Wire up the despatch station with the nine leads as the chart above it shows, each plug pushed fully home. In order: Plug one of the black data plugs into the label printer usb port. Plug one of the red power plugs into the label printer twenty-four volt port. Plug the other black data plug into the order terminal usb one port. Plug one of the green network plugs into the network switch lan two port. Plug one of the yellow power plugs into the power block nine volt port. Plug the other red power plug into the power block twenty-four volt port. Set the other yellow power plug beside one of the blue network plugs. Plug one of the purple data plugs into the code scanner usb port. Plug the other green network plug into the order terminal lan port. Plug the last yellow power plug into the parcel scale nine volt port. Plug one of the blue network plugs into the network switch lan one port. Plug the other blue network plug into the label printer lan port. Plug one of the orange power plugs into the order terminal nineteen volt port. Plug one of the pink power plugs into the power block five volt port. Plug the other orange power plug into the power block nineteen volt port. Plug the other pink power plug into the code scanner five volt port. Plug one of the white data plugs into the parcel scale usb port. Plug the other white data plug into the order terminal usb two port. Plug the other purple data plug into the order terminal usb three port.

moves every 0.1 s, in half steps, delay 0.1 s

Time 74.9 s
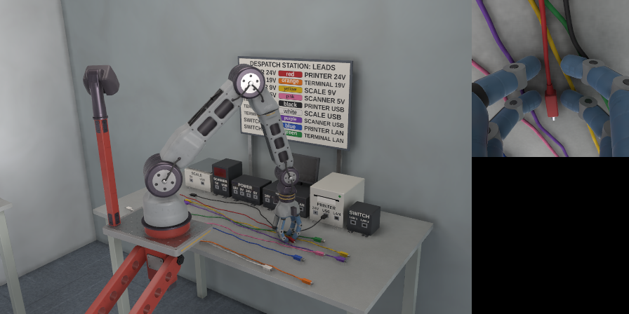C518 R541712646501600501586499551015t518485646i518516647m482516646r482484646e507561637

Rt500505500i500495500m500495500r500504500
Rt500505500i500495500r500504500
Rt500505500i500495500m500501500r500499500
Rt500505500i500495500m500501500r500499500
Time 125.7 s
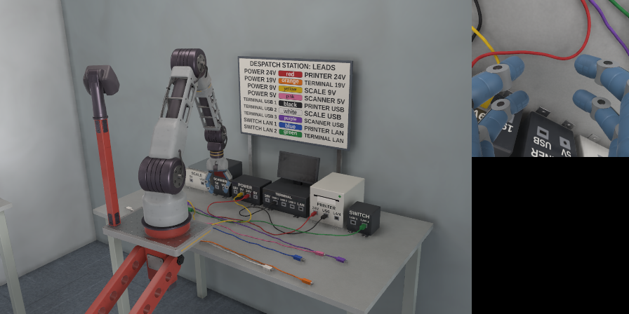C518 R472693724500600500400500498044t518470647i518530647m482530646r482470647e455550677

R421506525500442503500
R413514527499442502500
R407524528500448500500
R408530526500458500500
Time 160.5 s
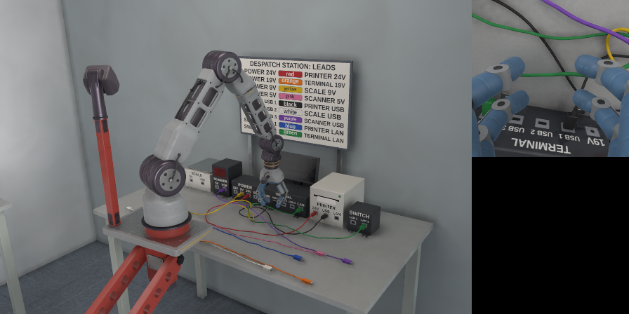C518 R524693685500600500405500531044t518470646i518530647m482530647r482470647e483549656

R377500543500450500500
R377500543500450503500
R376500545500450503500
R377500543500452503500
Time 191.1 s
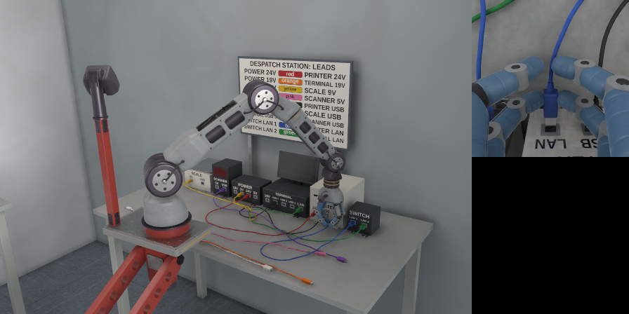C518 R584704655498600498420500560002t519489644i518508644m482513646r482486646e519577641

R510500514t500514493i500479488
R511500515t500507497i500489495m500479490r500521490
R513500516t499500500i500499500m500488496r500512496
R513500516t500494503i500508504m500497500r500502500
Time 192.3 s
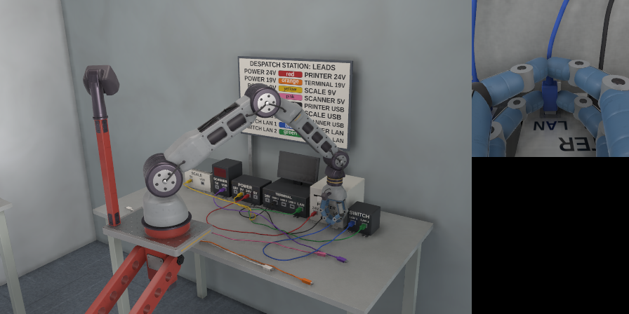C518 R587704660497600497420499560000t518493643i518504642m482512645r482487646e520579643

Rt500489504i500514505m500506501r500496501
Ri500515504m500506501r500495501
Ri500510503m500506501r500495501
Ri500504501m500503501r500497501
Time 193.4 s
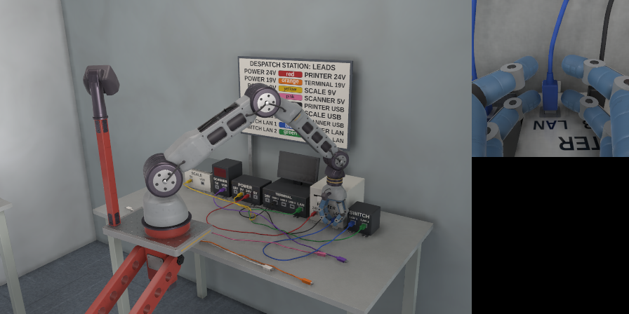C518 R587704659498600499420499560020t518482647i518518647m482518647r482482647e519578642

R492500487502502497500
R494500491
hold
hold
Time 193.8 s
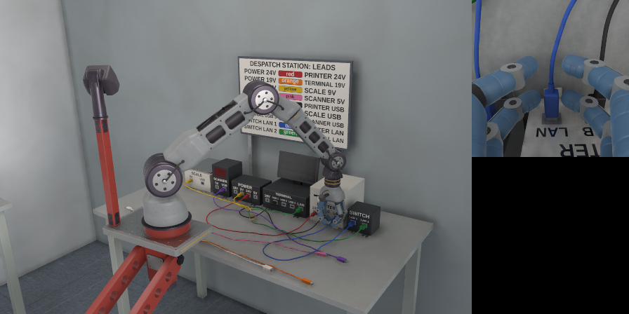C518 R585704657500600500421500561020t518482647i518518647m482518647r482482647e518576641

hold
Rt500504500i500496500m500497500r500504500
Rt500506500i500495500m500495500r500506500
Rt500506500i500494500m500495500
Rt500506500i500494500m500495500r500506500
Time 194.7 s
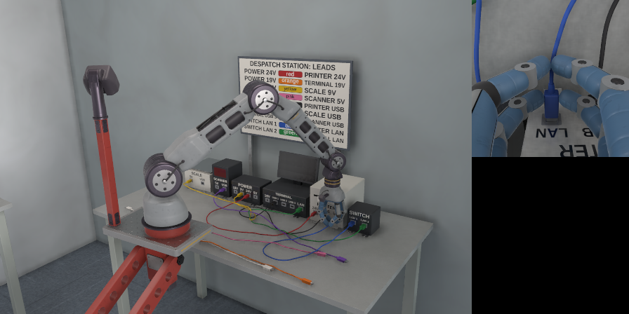C518 R585704657500600500421500561000t518494647i518508647m482516647r482486647e518576641

Rt500516491i500477487m500474489r500527487
Rt500527481i500462471m500459474r500542472
Rt500534474i500454459m500451461r500550459
Ri500455460m500451461
hold
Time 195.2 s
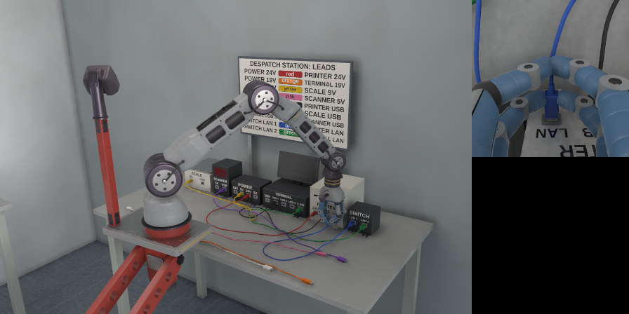C518 R585704657500600500421500561000t518497645i518506646m482513646r482489646e518576641

R500500500
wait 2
R503500502
R505500506
R508500510
R509500511
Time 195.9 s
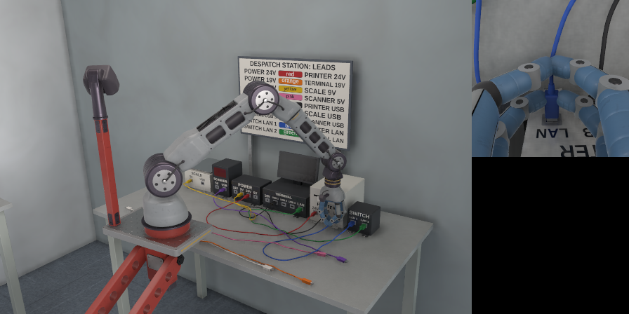C518 R586704657499600500421500561000t518497645i518506646m482513646r482489646e519577641

R511500512
R511498515
hold
R509500509
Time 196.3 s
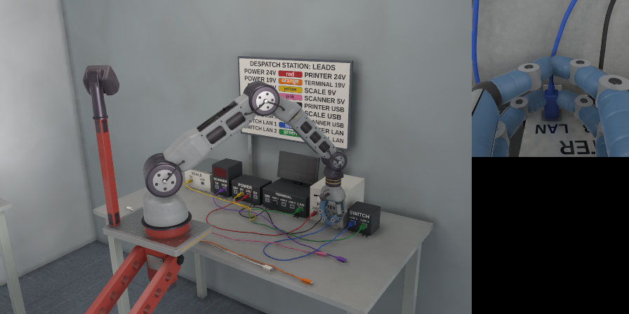C518 R586704658499600499421500561000t518497645i518506646m482513646r482489646e519577642

hold
hold
R505500506t500531476i500455461m500452462r500549460
R504500505t500522484i500465474m500461474r500539473
R502500504t500502497i500489493m500484493r500516492
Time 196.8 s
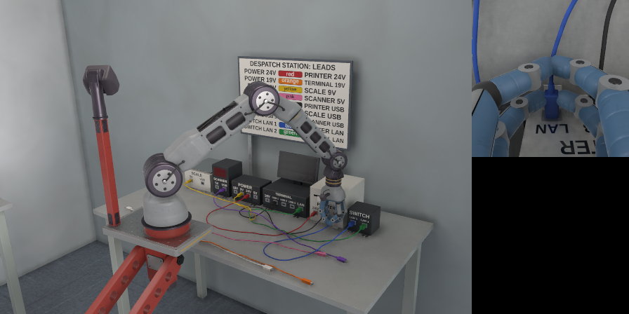C518 R586704658499600499421500561000t518497645i518506646m482513646r482489646e519578642

R500500503t501487502i500509501m500503500r500496500
Rt501487502i500513502m500506501r500493500
Ri500512502m500506500r500494500
Rr500495500
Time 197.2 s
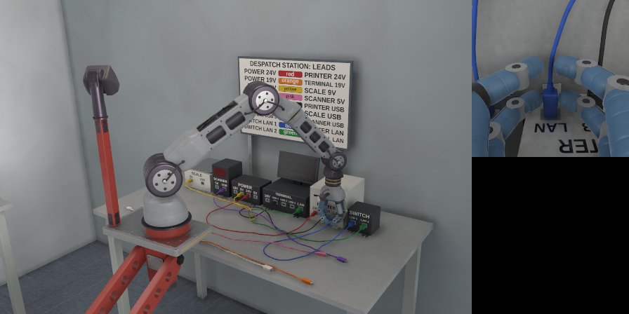C518 R586704659500600500421500561016t519484647i518516647m482517647r482483647e519577642

Rm500501500r500499500
R501498498t500498500i500502500m500501500r500499500
R498484496t500495500i500505500m500504500r500497500
R491464489t500492500i500508500m500507500r500493500
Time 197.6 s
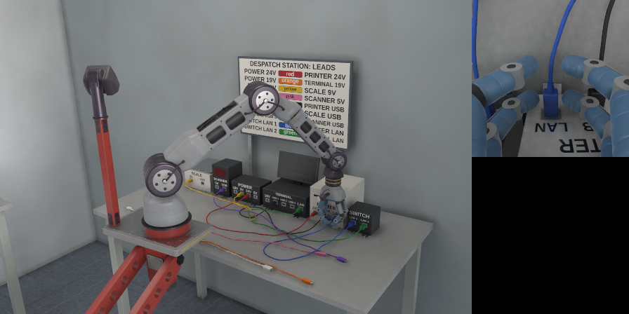C518 R586703658500600500421500561023t519480647i518519647m482520646r482480647e518576642

R472448463500506500500t500490500i500510500m500510500r500490500
R453446438500514500500i500508500
R444462424500534500500
R440484421500552500500
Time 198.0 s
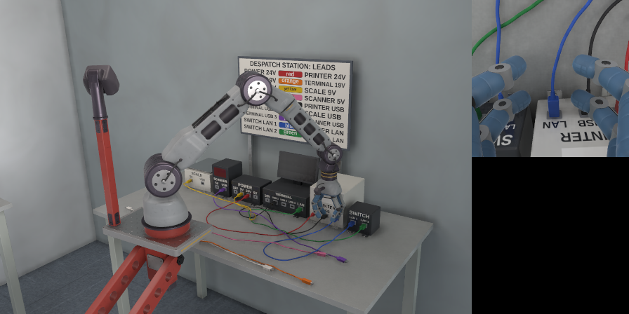C518 R578693647500600500429500570042t519471647i518529647m482529647r482471647e511565635

R442498423499562502500
R444500424499566502500
R442502425499566502500
R442500425500564500500
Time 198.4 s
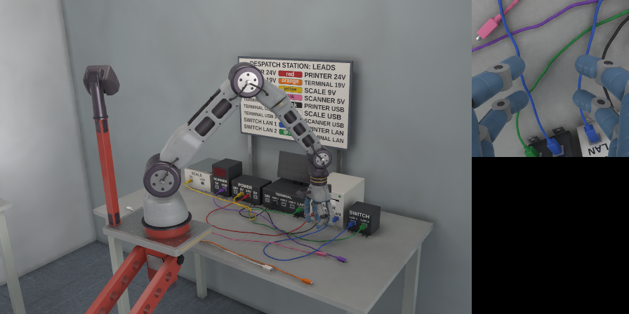C518 R567693633500600500463500593043t519470647i518530647m482530647r482470647e506559628

R445500425500564500500
R444500424500564500500
R444500424499564502500
R442500425499564502500
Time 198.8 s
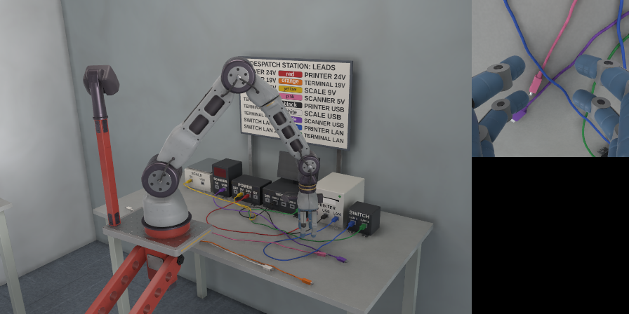C518 R553693615500600500515500599043t519470647i518530647m482530647r482470647e499552617

R439504420499564502500
R435510415500562500500
R434524410500554500500
R434532412497544500500
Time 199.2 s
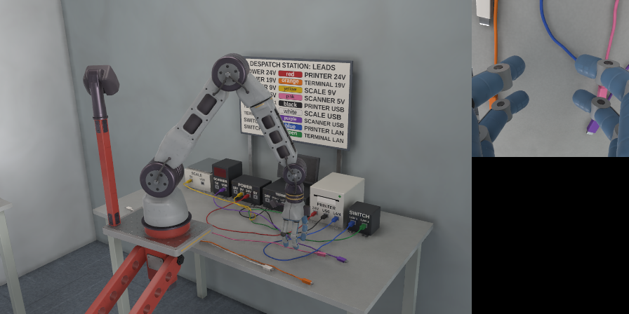C518 R540695598500600501556499583043t519470647i518530647m482530647r482470647e495550607

R449528433497532500500
R467520457499518502500
R485512480500508500500
hold
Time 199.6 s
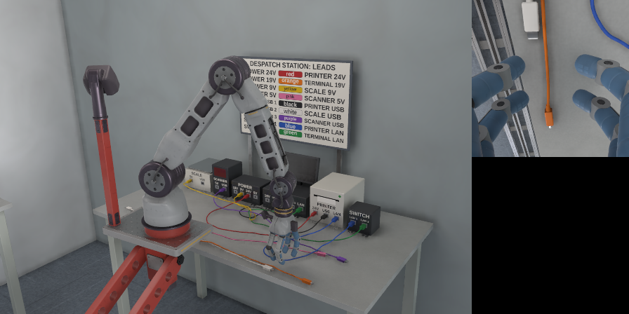C518 R532700587500600500569500573043t519470647i518530647m482530647r482470647e495551599

hold
hold
R511504488499498502500t500504500i500496500m500497500r500504500
R524510476499496502500t500507500i500493500m500493500r500507500
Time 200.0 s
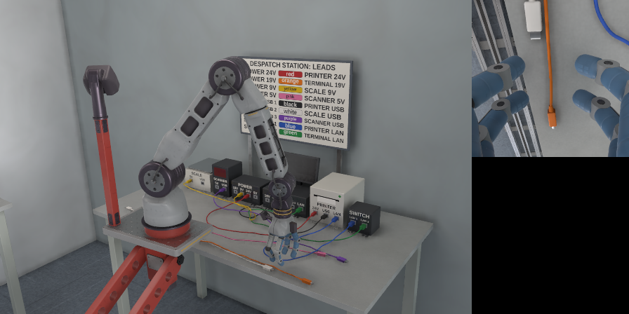C518 R533700587500600500568500573042t519471647i518529647m482529647r482471647e495551599

R545520456500492500500i500490500m500490500r500510500
R558530445500490500500t500505500i500495500m500495500r500505500
R551540452500492500500t500505500i500495500m500495500r500505500
R533544470500494500500t500505499i500493498m500493498r500507498
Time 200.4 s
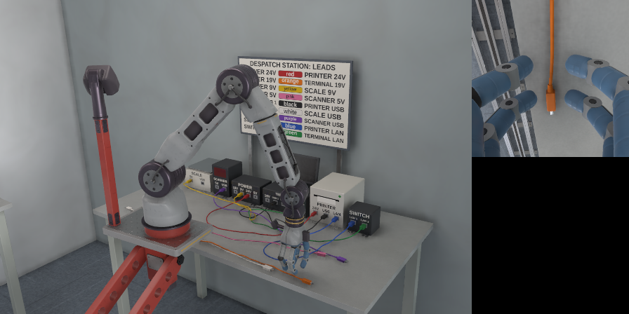C518 R543706577499600500564500577026t519479647i518521647m482521647r482479647e502559593

R516540484t500516494i500476491m500477491r500524491
R506530495t500501500i500499500m500499500r500501500
R500516500498500499500i500507503m500506503
Rm500510505r500490504
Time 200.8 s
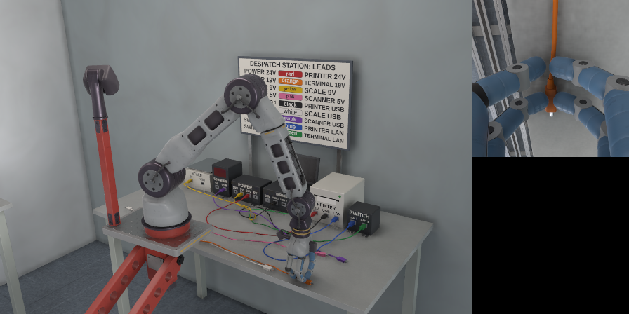C518 R545712575500600500563500578013t519484646i518513645m482514645r482486645e507564591

Rr500494502
Rm500504501r500497501
Rt500501501i500500501m500500501r500501501
R499504502t500504500i500496500m500496500r500504500
R496504502t500505500r500505500
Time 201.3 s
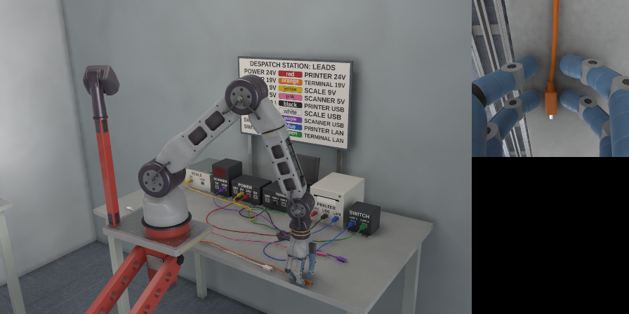C518 R545712575500600499563500578016t519484647i518516647m482516647r482483647e507564591

Rt500506500i500495500m500495500r500506500
Rt500505500i500496500m500496500r500505500
R499504502t500505500i500496500m500499500r500505500
Rt500505500i500495500m500501500r500500499
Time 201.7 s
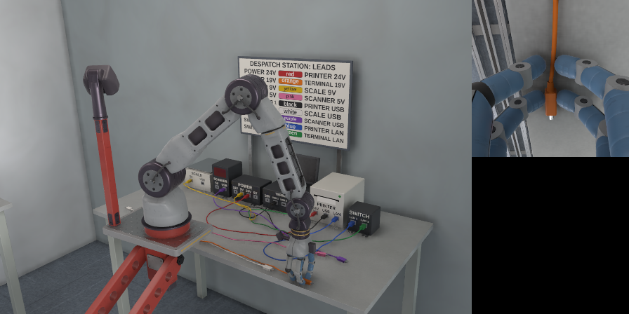C518 R544712575500600499563501578004t519491647i518511646m482513647r482487647e507564591

Rt500505500i500495500
Rt500505500i500495500
Rt500506500i500494500
Rt500507499r500499500
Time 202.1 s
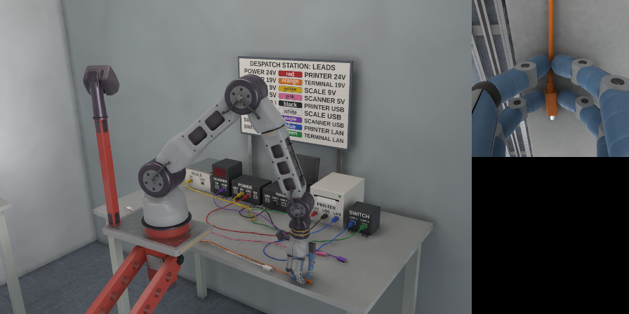C518 R544712575500600499563501578000t519493648i518509647m482514647r482487646e507564591

Rt500507497i500491497m500493498r500506499
Rt500516492i500478489m500480492r500519493
Rt500524486i500468480m500470484r500529485
Rt500526485i500465478m500468482r500530483
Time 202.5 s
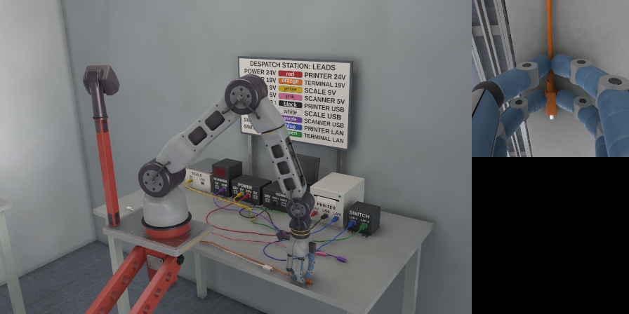C518 R545712575500600500563501578000t519496647i518507647m482511646r482489646e507564591

Rm500469482r500530483
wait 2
R499488502
R498468503
R497440508500496500500
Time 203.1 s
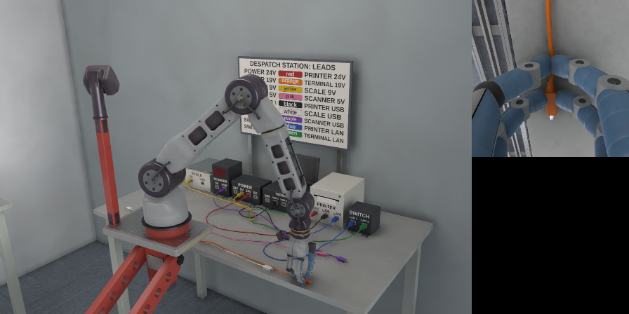C518 R544710575500600500563501578000t519496647i518506647m482511646r482489646e505562591

R494424523500490500500
R484438562500478500500
R474466599500464500500
R469486620500454500500
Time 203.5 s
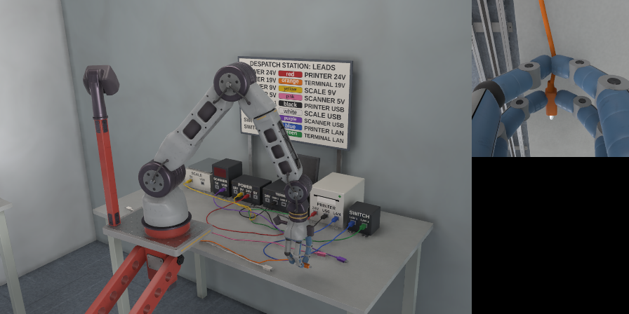C518 R542698584500600499554501584000t519496647i518506647m482511646r482489646e497552601

R467492626500452500500
R466494628502452501500
R466494628502454501500
R467494626502454501500
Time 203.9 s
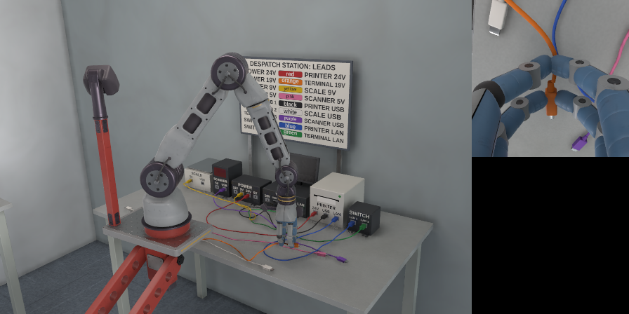C518 R536696607500600499525501597000t519496647i518506647m482511646r482489646e494549613

R467496626502452501500
R466496625502452501500
R466496628502452501500
R466496628502452501500
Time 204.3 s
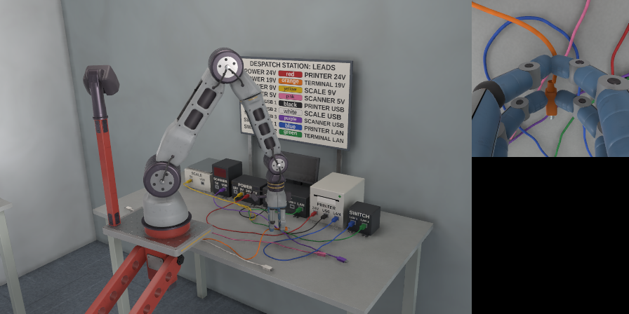C518 R528695637500600499487501599000t519496647i518506647m482511646r482489646e489546633

R466496628502452501500
R467494626502452501500
R467494626502452501500
R469494627503454500500
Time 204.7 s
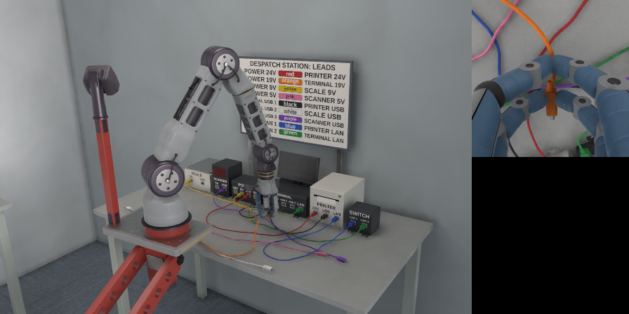C518 R521694664500600498453501588000t519497647i518506647m482511646r482489646e483546648

R469498627502454501500
R471502624502456501500
R479512617502460501500
R493530593502472501500
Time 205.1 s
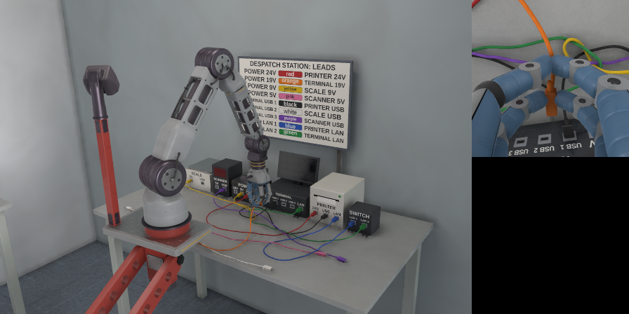C518 R516693688500600499430501571000t519497647i518506647m482511646r482489646e479549658

R509548567502484501500
R516548540
R516538523
R510520510
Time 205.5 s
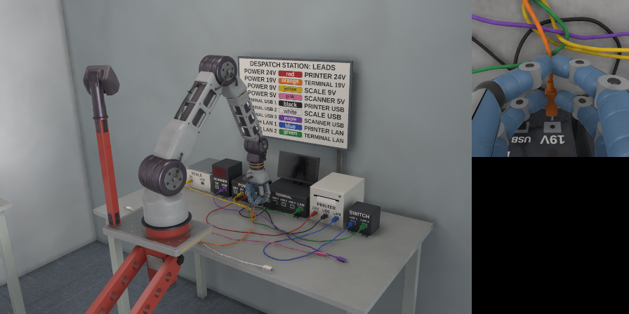C518 R517702704500600499420501560000t519497647i518506647m482511646r482489646e484558671

R505508503
hold
hold
hold
R504498508500502500500
